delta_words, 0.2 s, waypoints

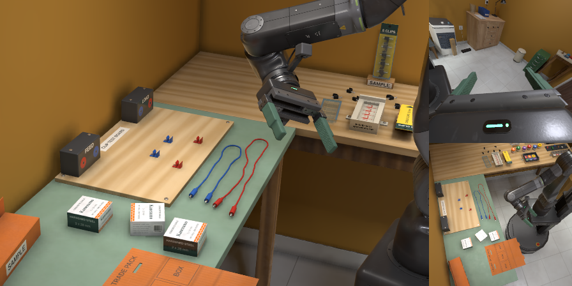R 188 545 1116, 27 35 -90, -84 -38 -39, 110. Base. Camera 1662, 2 45 89, 100 -5 0

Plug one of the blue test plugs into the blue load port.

R away 1 B532450534
